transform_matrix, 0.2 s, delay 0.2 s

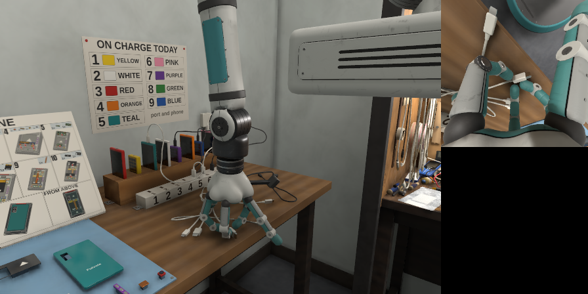R 370 85 8, 2 -2 -100, 13 99 -2, 20, tips 0 -18 133, 111 -36 131, 10 15 132, -11 15 133, -113 -37 129. Base. Camera -31 560 354, 65 -72 -23, -74 -67 -1
matrix: -0.991 0.128 0.024 0.370 0.128 0.992 -0.019 0.085 -0.026 -0.016 -1.000 0.008; gripper: 0.020; thumb: 0.000 -0.018 0.133; index: 0.111 -0.036 0.131; middle: 0.010 0.015 0.132; ring: -0.011 0.015 0.133; little: -0.113 -0.037 0.129
base: 0.000 0.000 0.000

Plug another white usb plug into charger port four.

matrix: -0.982 0.191 0.000 0.378 0.191 0.982 0.005 0.084 0.001 0.005 -1.000 0.044; thumb: 0.000 -0.019 0.132; index: 0.113 -0.037 0.129; ring: -0.011 0.015 0.132
